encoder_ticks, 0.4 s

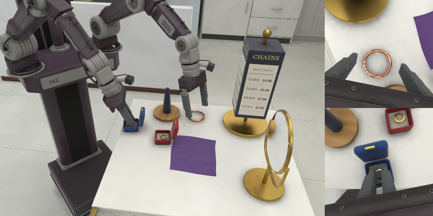R joints -21 41 98 30 25 -59, 495 40 33, 22 31 -92, 82 -57 0, 13. L joints 10 50 73 0 41 -1, 592 285 43, 27 5 -96, 17 -99 0, 96. Torso joints 680. Camera 1182 -358 660, -64 51 -58, 61 79 2
1808,2513,3159,2384,2337,1379,13,2166,2617,2881,2048,2512,2042,96,680

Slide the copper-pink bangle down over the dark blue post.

1801,2446,3181,2339,2375,1433,40,2167,2640,2896,2049,2474,2040,96,679
